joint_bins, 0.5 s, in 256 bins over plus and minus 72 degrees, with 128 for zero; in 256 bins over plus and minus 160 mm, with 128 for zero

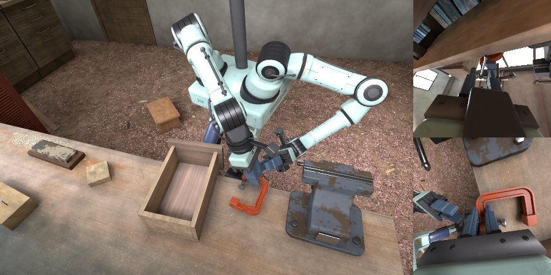R joints -49 64 1 62 -6 52 130, 306 319 21, -6 33 -94, 98 19 0, 17. L joints -72 -81 -138 128 70 67 -73, 228 307 -25, 92 -16 36, -13 75 65, 29. Torso joints 274. Camera 672 487 589, -52 -48 -71, -61 79 -9

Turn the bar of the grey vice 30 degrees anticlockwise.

128 113 129 125 126 143 121 0 152 168 143 143 129 110 142 78 128
